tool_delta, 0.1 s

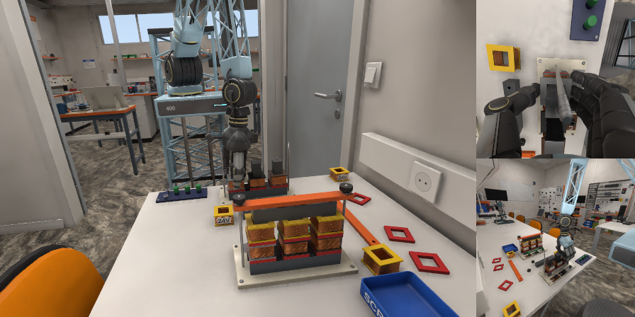R -28 344 773, -11 99 0, -11 -1 99, 51, tips 0 -38 176, 30 36 178, 0 36 178, -30 36 178. Camera 430, -2 34 94, 100 6 0

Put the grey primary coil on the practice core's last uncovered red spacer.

R500500500500500500485t500514497i500493499m500493499r500493499
